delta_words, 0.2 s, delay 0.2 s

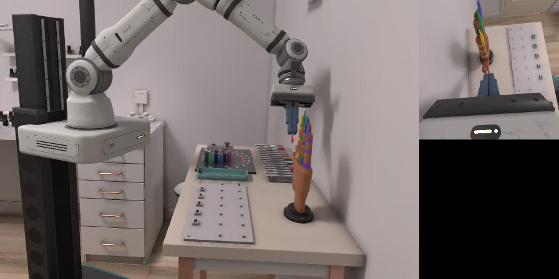R 224 175 919, -3 87 -49, -100 -1 5, 1. Base. Camera 361, 1 22 98, 100 -3 0

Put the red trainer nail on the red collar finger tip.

R right 6 down 19 near 10 tipaway 0 close 1
